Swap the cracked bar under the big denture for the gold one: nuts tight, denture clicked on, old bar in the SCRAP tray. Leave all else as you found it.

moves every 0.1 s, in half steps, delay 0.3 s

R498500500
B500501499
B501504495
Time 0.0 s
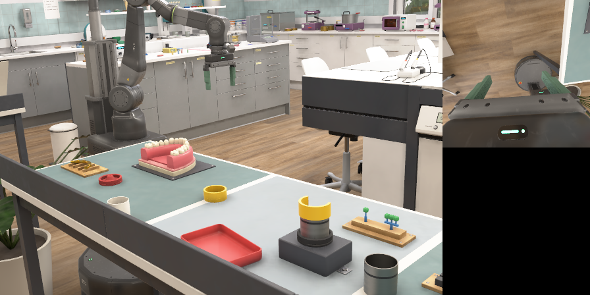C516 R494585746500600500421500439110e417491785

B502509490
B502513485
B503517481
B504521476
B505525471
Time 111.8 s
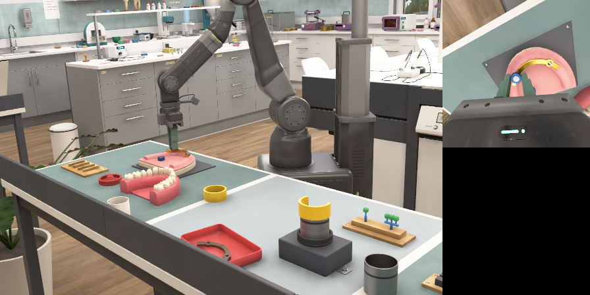C516 R451622667500600500539500408032e514495662

R500488500500470500500
R500480500500442500500
R498480493500418500500
R491486485500404500503
R489492481500396500500
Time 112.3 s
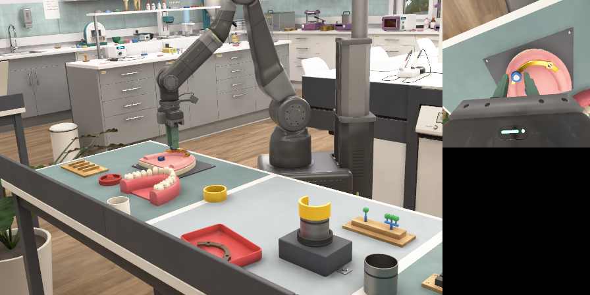C516 R451621667500600500553500415032e514495662

R487494480500392500500
R487496478500388500500
R487498478500386500500
R487500480500386500500
R487500480500384500500
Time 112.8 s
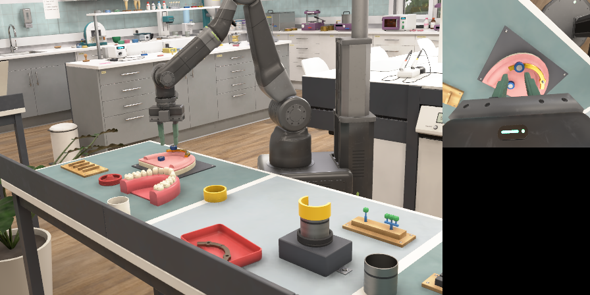C516 R448618662500600500600500495035e515495661

R487502478500386500500
R487502478500388500500
R489506481500392500500
R490510483500396500500
R492516490500402500500
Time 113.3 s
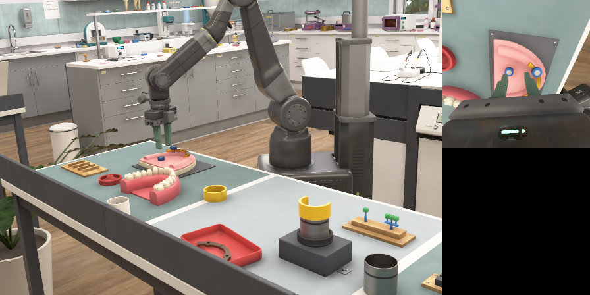C516 R444618656500600500549500587035e512496659

R497518497500414500500
R502512500500448500500
hold
hold
hold
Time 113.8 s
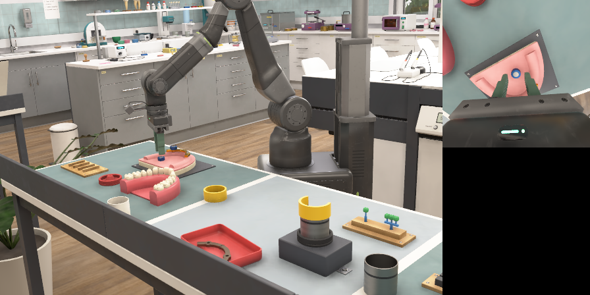C516 R442622653500600500463500593035e508498656

R502508500
R502520500
R502524500
R502520500
R502510500
R502502500
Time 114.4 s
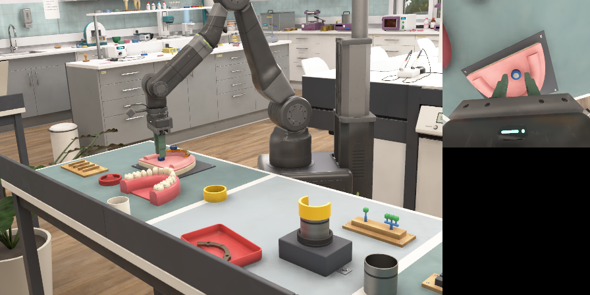C516 R442624653500600501461500592035e506499655

hold
R502500500498500501465
hold
R502498500500500500500
hold
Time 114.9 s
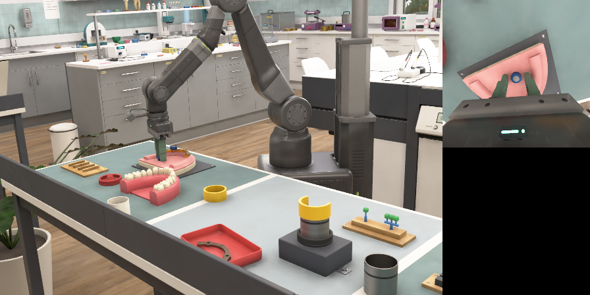C516 R442627653500600500461500592035e504500655

hold
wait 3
R502484500500484500500
R502468500500464500500
R506462501500432500500
R512464501500404500500
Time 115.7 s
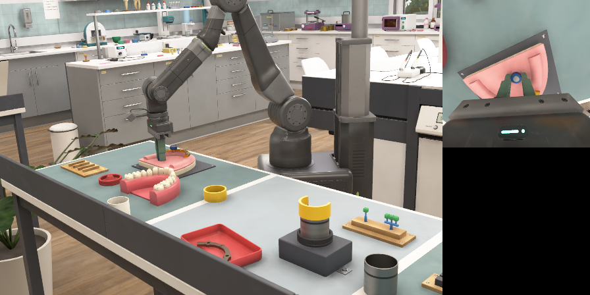C516 R442627653500600500461500592022e504500655

R525474500500390500500
R537484499500386500500
R541492500500386500500
R541494500500384500500
R543498501500384500500
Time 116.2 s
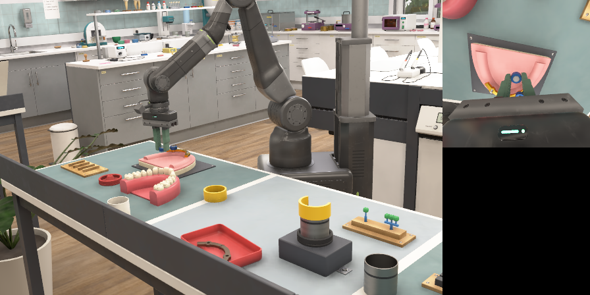C516 R444619653500600500410500543022e511496657

R543498501500386500500
R543498501500386500500
R541500500500388500500
R535504501500400500500
R527508501500418500500
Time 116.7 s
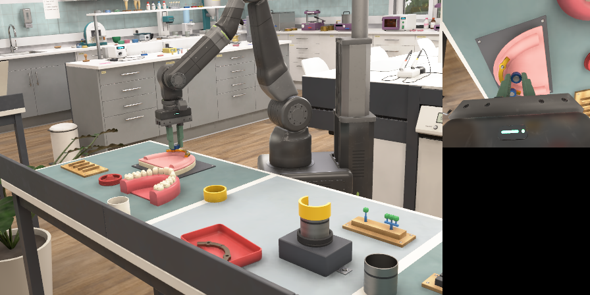C516 R456618653500600500421500439022e521493659

R515506500500452500500
R504502499498484500500
hold
R500498502500500500500
hold
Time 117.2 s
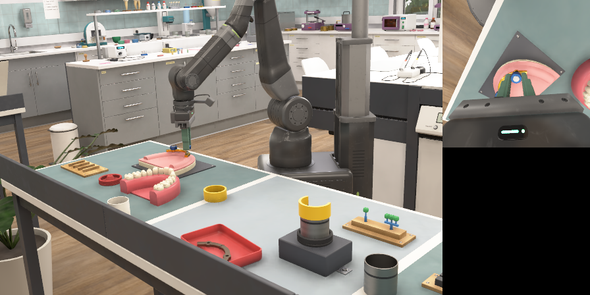C516 R464619653500600500490500400022e526492659

R500502500
R500506500
R500508500
R502508500
R502508500
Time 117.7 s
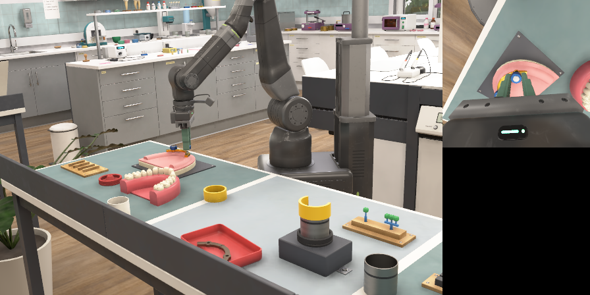C516 R464619653500600500492500400022e525492659

R501508502
hold
hold
R501502502500550500500
R501502502500598500500
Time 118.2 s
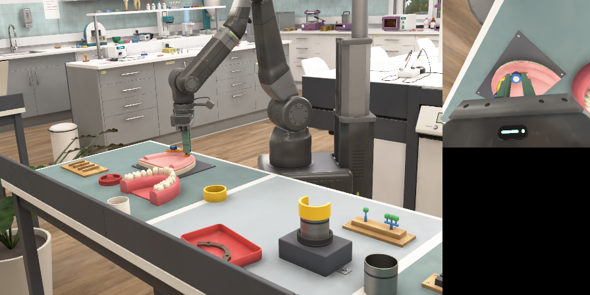C516 R464622653500600500492500400022e523492659

R501502502500614500500
R501502502500618500500
R501502502500618500500
R501502502500618500500
R501502502500618500500
